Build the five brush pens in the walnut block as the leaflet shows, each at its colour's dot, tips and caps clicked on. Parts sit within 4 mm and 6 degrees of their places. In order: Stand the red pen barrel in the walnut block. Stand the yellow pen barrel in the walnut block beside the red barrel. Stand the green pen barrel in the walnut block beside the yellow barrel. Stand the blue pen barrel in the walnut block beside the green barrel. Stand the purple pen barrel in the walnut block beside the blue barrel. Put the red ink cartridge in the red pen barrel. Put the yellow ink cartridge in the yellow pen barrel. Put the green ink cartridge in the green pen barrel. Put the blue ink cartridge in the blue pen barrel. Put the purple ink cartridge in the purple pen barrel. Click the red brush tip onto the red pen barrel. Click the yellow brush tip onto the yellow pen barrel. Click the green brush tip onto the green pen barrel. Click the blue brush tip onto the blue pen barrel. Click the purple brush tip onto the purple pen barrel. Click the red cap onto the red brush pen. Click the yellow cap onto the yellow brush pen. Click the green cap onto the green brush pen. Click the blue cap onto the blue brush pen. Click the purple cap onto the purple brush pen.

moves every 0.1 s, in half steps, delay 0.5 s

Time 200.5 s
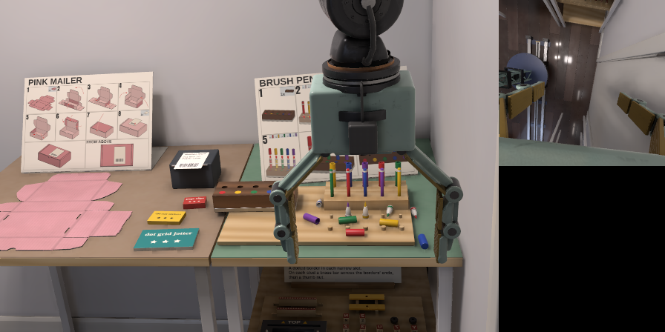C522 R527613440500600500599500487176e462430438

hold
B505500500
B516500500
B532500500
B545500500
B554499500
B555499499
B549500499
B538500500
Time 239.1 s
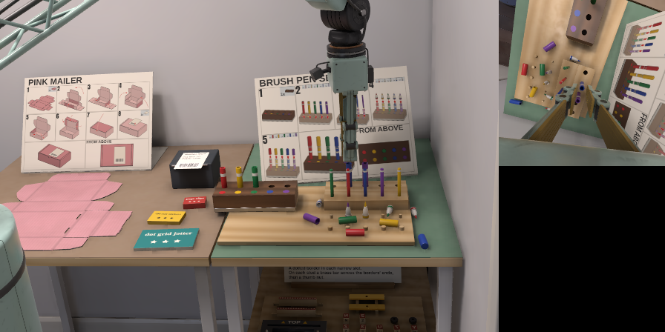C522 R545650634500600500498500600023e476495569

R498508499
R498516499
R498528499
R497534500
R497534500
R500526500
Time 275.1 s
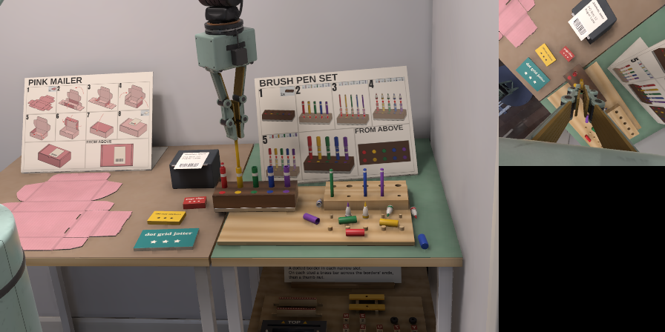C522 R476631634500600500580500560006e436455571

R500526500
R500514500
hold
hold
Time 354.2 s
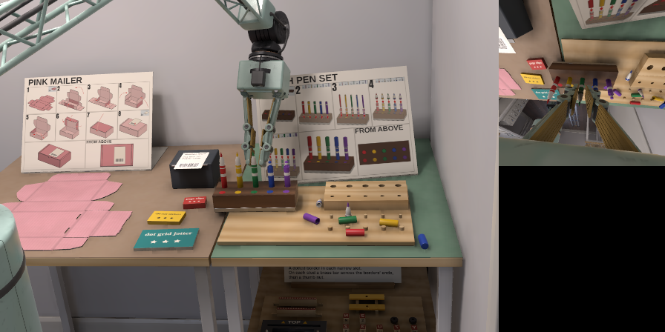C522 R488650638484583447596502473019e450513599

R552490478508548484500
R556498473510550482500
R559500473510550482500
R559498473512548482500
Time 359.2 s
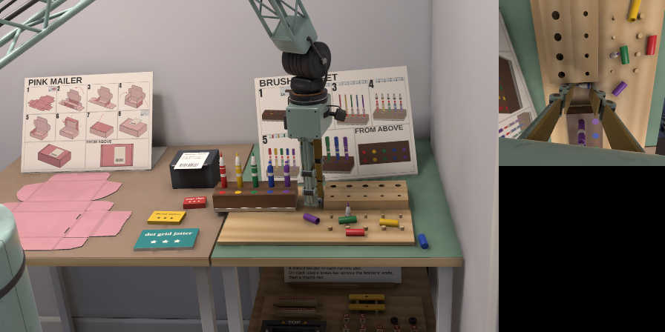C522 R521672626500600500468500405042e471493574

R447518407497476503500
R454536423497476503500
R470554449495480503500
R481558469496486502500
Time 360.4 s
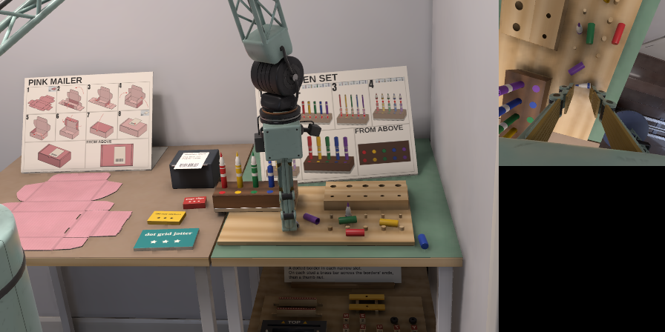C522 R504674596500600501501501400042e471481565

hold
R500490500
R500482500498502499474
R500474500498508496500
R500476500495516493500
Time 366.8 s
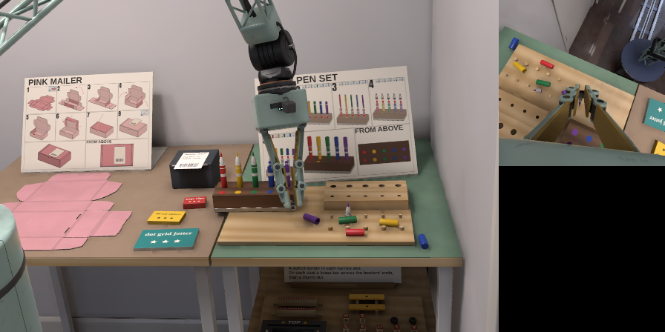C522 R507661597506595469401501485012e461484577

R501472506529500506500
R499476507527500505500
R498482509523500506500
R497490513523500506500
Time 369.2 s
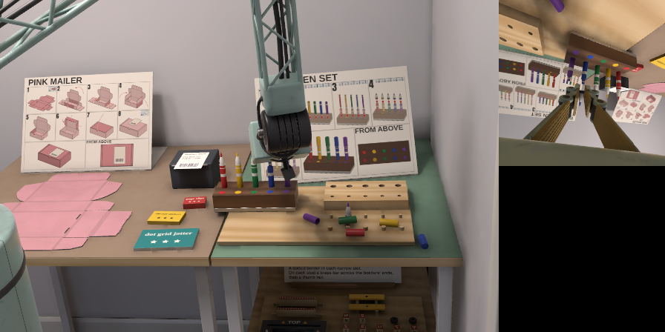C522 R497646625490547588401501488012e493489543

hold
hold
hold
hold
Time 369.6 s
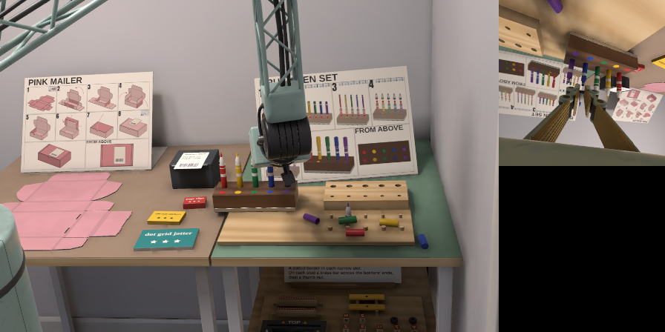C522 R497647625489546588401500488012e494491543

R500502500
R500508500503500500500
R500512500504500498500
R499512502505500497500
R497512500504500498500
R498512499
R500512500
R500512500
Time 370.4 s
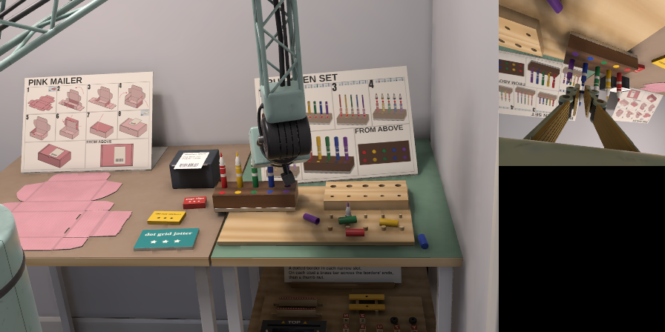C522 R497648625489546588401500488012e494492544

R500512500
R501512498
R500512500
R500512500
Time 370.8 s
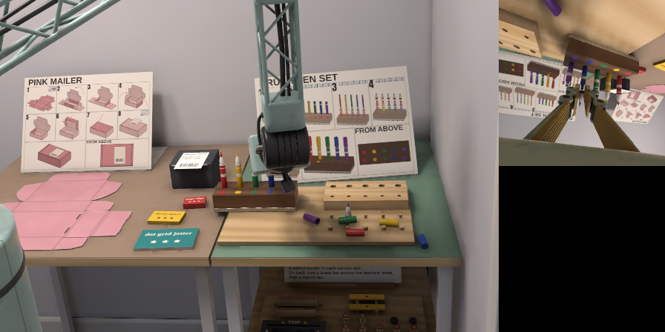C522 R496650625490544589401502488012e496496544

R500512500
R501512498
R500516500
hold
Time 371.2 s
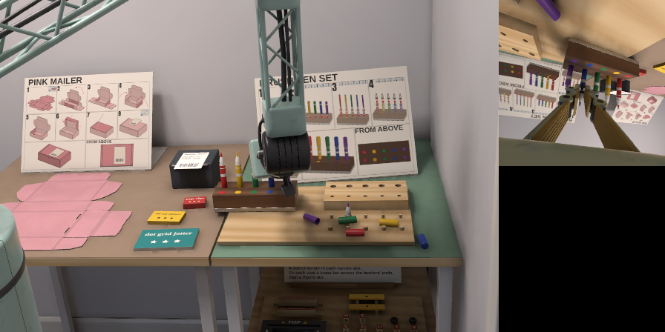C522 R496653625490544589401502488012e497498545

hold
hold
R499508502
R499502502496500499510
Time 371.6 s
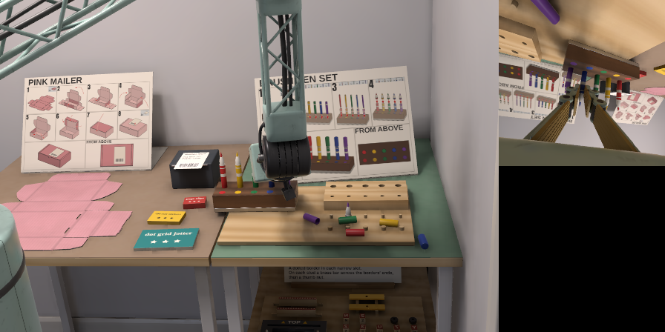C522 R497654625490543590401502488012e498500545

R499502502497500500507
hold
R502502501
hold
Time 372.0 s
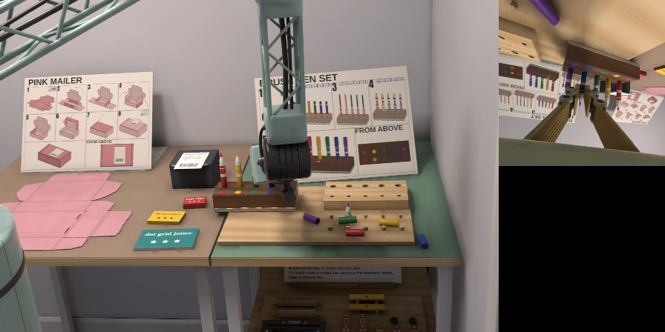C522 R497654625490542590401502488012e498501545

hold
hold
hold
R501490493
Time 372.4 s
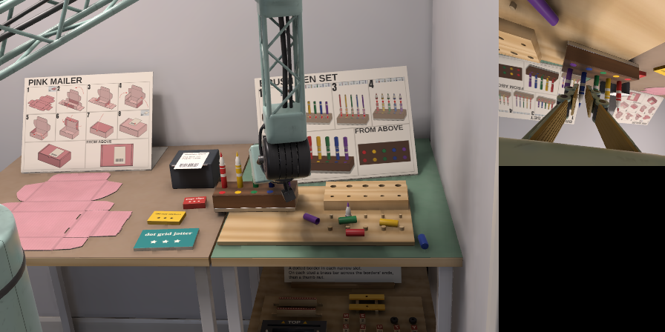C522 R496655625490543590401501488019e498501545

R501480486498500499500
R509468476493500499500
R517470470487500500505
R534482468474500500500
R545500470462500499500
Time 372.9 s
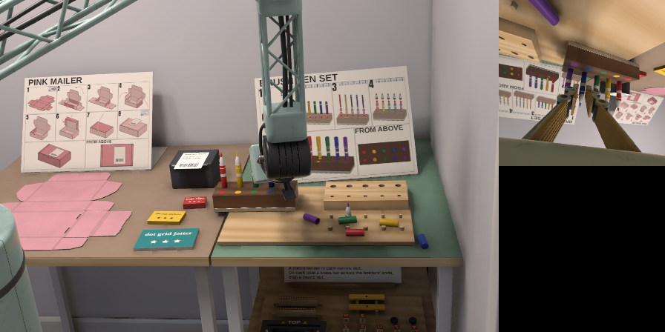C522 R497654625490543590401501488019e498500545

R559514473449502499500
R564520473444502498500
R564518475447504495500
R560516477450504495500
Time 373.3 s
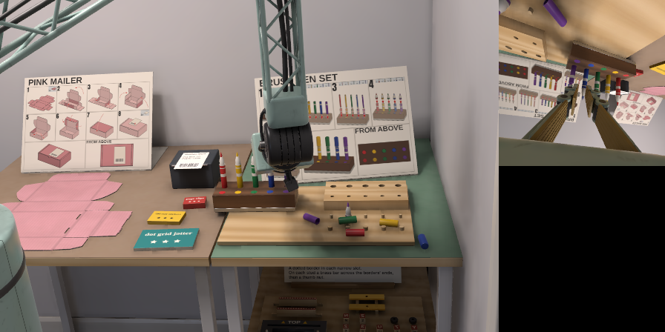C522 R500649619491551586401501489023e495489539

R553512479455506494500
R550510484461506494500
R541510488467504493500
R537508489471504494500
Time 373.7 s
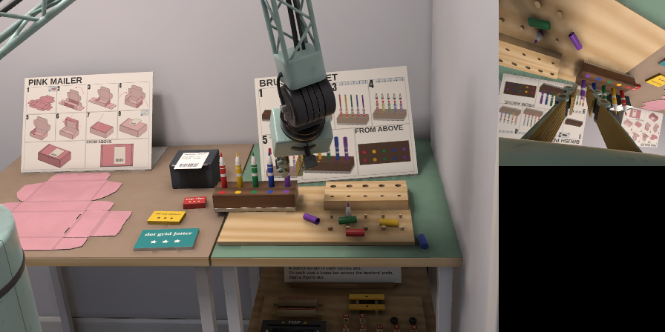C522 R512652613491575565401497489024e488477539

R533508491474504494500
R530508491474502494500
R528510492475502495500
R529512490475502495500
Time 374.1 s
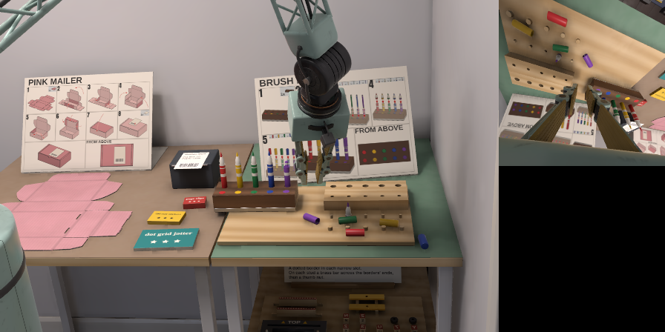C522 R521654610493588547400497492024e484474542

R532512490473502495500
R535512490471502497500
R537516487470504496500
R538520482471504494500
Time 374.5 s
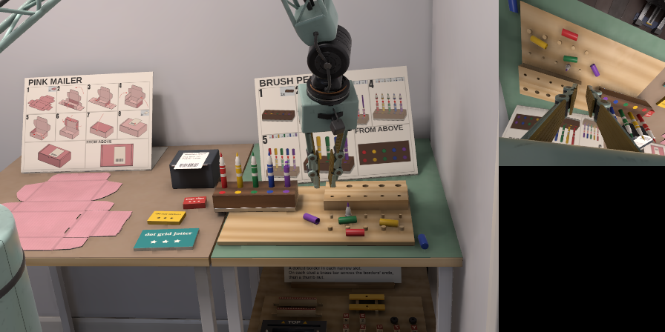C522 R528656608496595531400498494024e482474546

R530522486477502494500
R519520493484502494500
R508516496
R501510498495500496500
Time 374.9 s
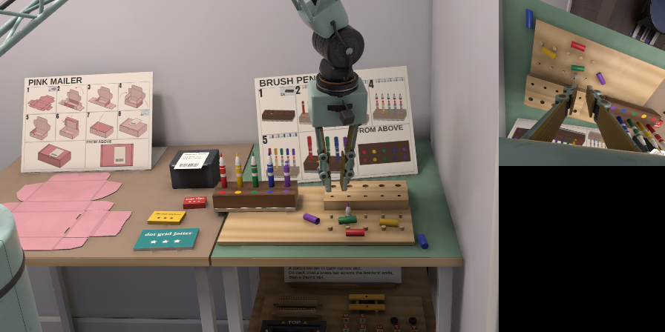C522 R534658605497599515400497495024e481478551

R500506500
hold
R500502500
hold
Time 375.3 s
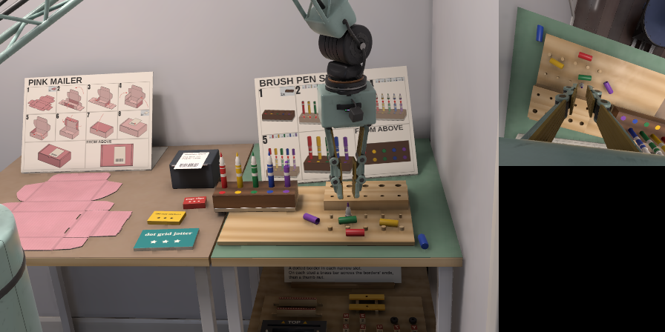C522 R540662603499600501400499498024e482485556

R500500500
hold
hold
hold
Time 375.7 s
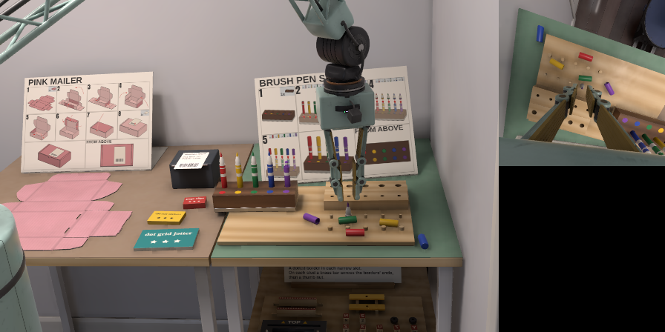C522 R540663603500600500400500497024e482486557

R500508500
R500518500
R500530500
R500536500
R499534502
R497526500
R498514499
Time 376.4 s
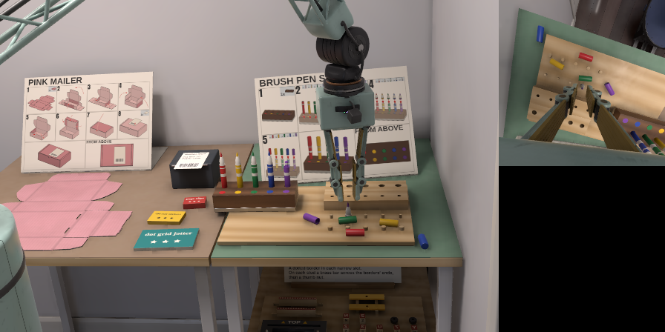C522 R540664603500600500400500497024e482487557

hold
R500504500
hold
R500502500500500500476
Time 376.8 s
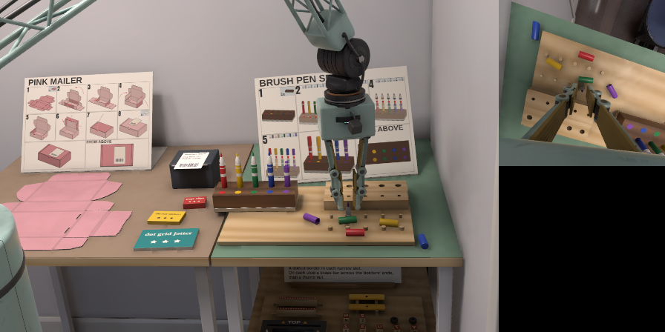C522 R540670603500600500400500497024e484492559

hold
hold
hold
hold
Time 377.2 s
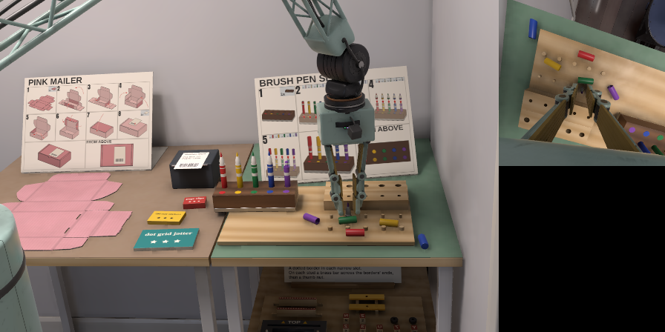C522 R540672603500600500400500497024e484493559

hold
hold
hold
R500490500
R499478502
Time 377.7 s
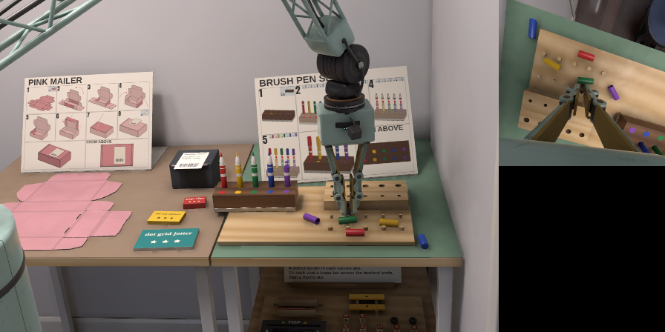C522 R540672603500600500400500497010e484493559

R490458510500494500500
R478444521499488502500
R457432537499476502500
R435432550499466502500
R422432560499460502500
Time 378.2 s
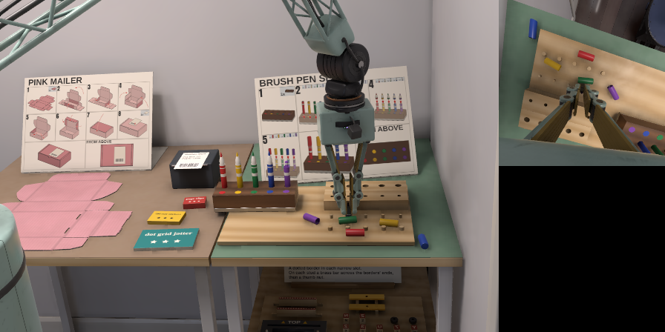C522 R540671603500600500400500497010e484492559

R418432565499458502500
R417434566497456503500
R418436565497456503500
R428448555500462503500
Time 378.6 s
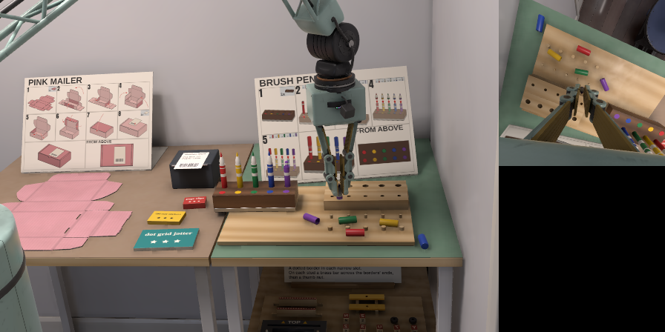C522 R532658610501600501402501482010e475481560

R443466544500470503500
R466486526502482504500
R484502513499492504500
R496508505
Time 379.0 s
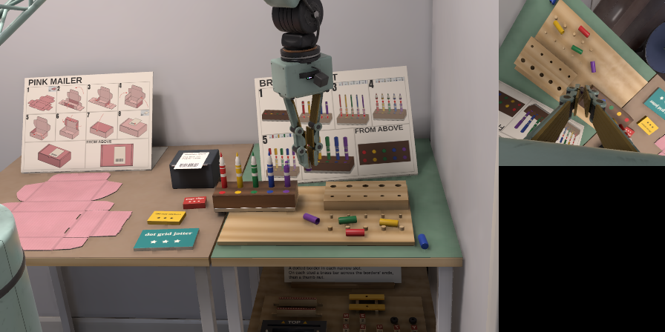C522 R515644623501600500412501453010e461470566

R499508502
hold
hold
hold
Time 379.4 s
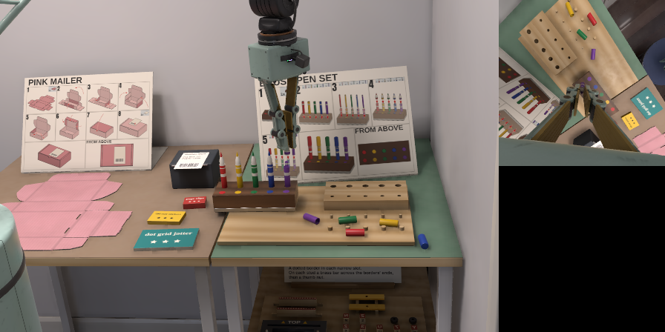C522 R506639629501600500420501440010e455467569

hold
hold
hold
hold
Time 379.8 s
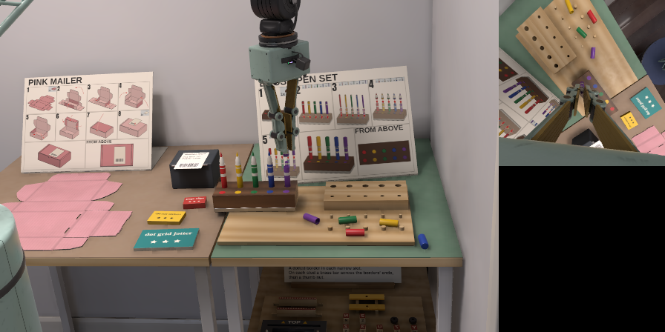C522 R506640629500600500420500440010e455468569

R500504500
R500508500
R500512500
R500512500
R502512501
R502512501
R500512500
R498512499
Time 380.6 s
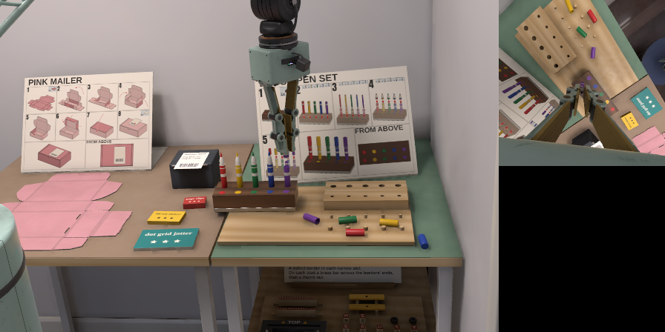C522 R506642629500600499420499440010e455469570

R498512499501500498500
R500512500
R500512500
R500512500
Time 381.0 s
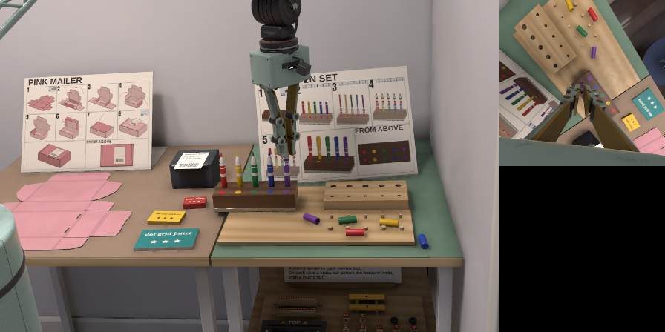C522 R506644629500600499420499440010e456471571

R500512500
R498514499
R498518499
R498518499
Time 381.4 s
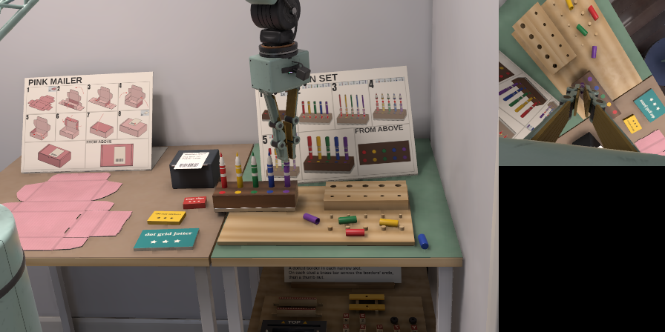C522 R506646629500600500420500440010e456471571

hold
hold
R498510499
R498504499499500502510
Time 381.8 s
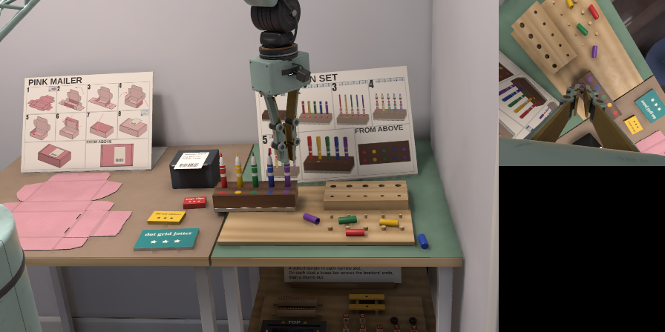C522 R506647629500600500420500440010e457472572

R498502499499500502509
hold
hold
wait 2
R500488500
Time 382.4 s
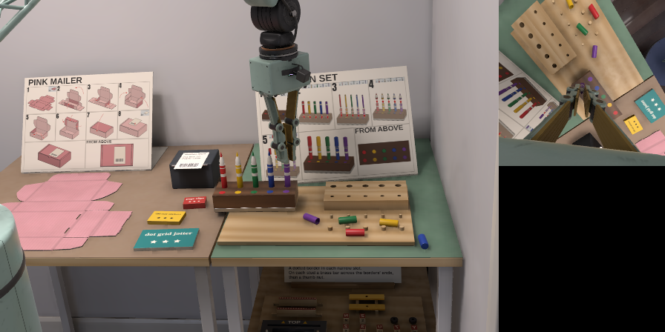C522 R506647629500600500420500440014e457473572

R501476498501498498506
R506464492506496499500
R512468482510492500500
R525486466517488501500
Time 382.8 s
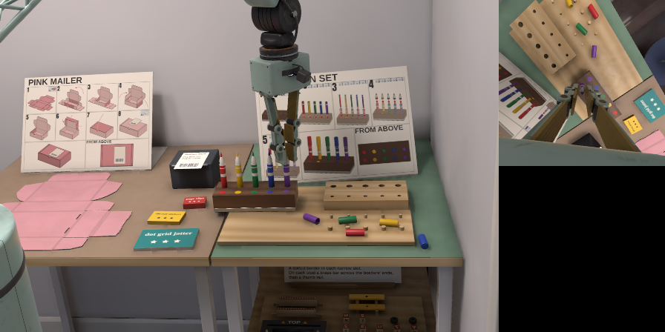C522 R506648629500600500420500440019e457473572

R534508453523482498500
R539522447522480492500
R539524447519482487500
R538524451514484483500
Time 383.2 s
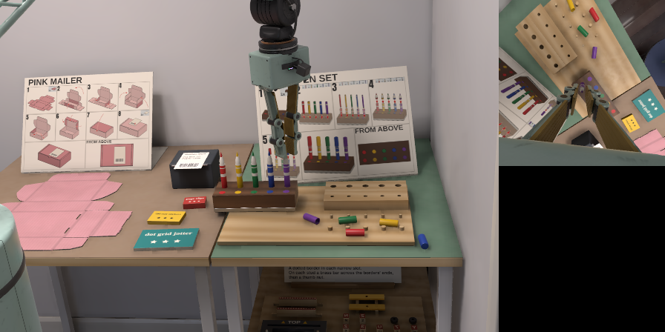C522 R507642628500600502421502438024e456469569

R535524454508484481500
R529520459503486481500
R525518464500488482500
R527520465500488482500
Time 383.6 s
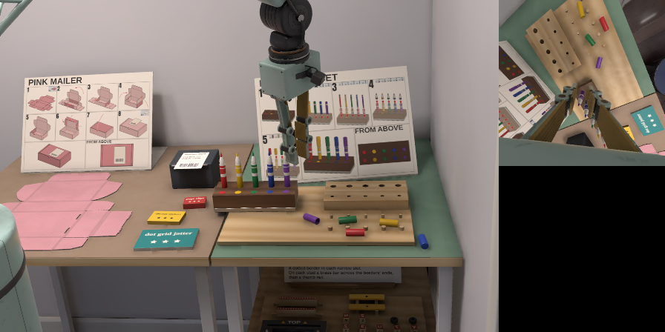C522 R514645618504598518431515429025e463464557

R521518468497490485500
R515512473495492488500
R510510482495494488500
R508512481496494489500
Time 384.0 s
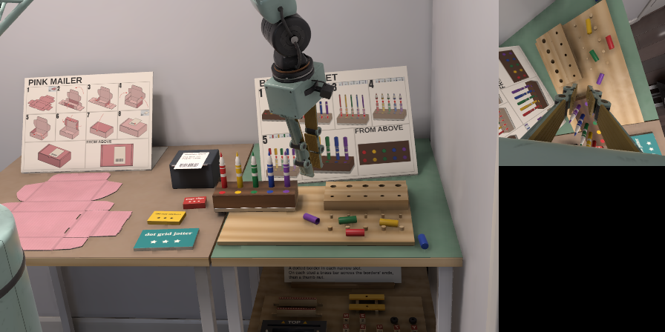C522 R520648610513597523440526424025e466463554

R508512481495494491500
R508510481495494491500
R510512482495494491500
R509512479493494489500
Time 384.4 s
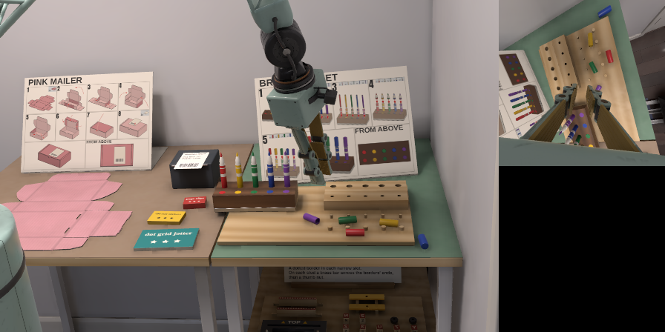C522 R525651605521595522449530419025e468464553

R512512479493494489500
R516514474489492485500
R522518464481488482500
R526522456478486479500
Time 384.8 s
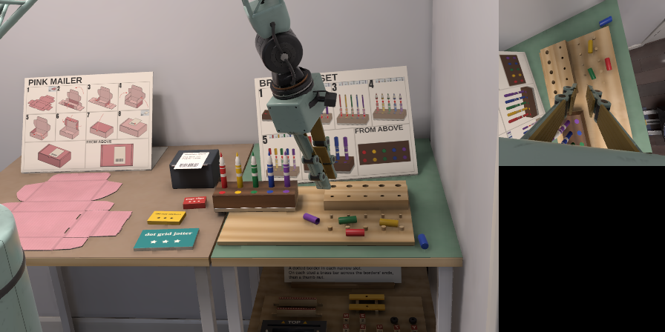C522 R527653602526594521454531417025e469465553

R528524453474484475500
R534526450468482473500
R534528450462482474500
R530530452463486479500
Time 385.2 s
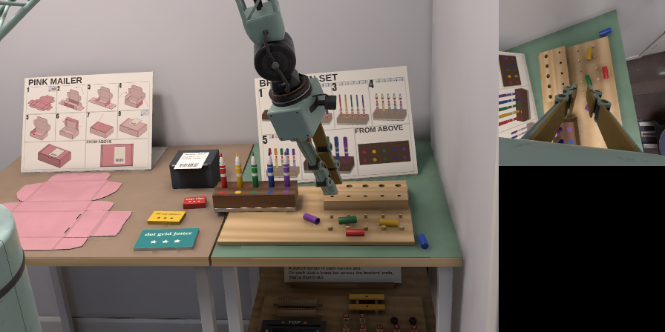C522 R531656596534593516464529411025e469467554

R522528464469490484500
R512524479478494489500
R505518491
R500512497
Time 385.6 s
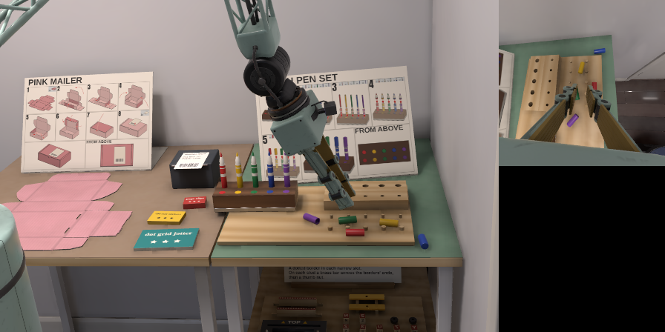C522 R538661586547588503480515403025e471474559

hold
R500502500
hold
R500502500
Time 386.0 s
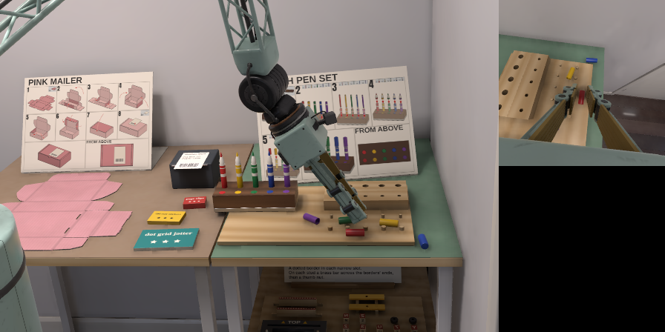C522 R541665581553585494486501401025e472480563

hold
hold
hold
hold
R498504499498500490500
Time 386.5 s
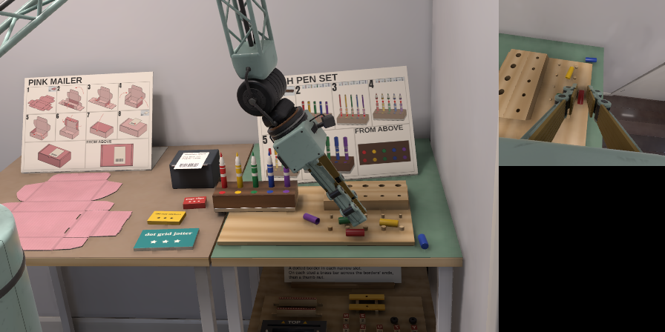C522 R541666581554584492486500401025e472482565

R498508496495502481500
R497520500496502476500
R497528503497500479500
R497532503497500485500
R499528502
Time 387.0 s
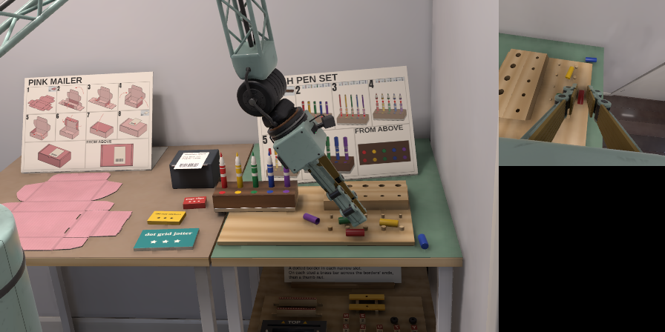C522 R541666581554584492485500401025e472482565

R499518502
R498510499
hold
hold
